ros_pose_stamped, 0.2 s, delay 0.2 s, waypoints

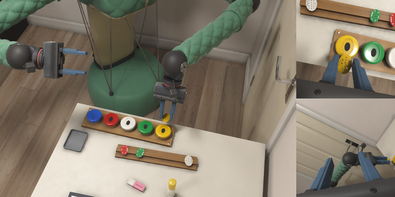R 637 -531 332, 71 70 5, 46 -42 -78, 50. L 809 -318 74, 28 -34 -90, -77 -64 0, 27. Camera 1370 -811 1101, -51 37 -78, 58 81 1
right_pose: {position: {x: 0.6373, y: -0.5313, z: 0.3323}, orientation: {x: -0.689, y: 0.040, z: -0.486, w: 0.536}}
right_gripper: {position: 0.0499}
left_pose: {position: {x: 0.8093, y: -0.3183, z: 0.0738}, orientation: {x: 0.883, y: -0.411, z: 0.205, w: 0.096}}
left_gripper: {position: 0.0271}

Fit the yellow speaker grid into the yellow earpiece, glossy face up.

right_pose: {position: {x: 0.6372, y: -0.5313, z: 0.3324}, orientation: {x: -0.692, y: 0.041, z: -0.485, w: 0.534}}
left_pose: {position: {x: 0.8217, y: -0.3346, z: 0.0667}, orientation: {x: 0.883, y: -0.411, z: 0.205, w: 0.097}}
left_gripper: {position: 0.0234}
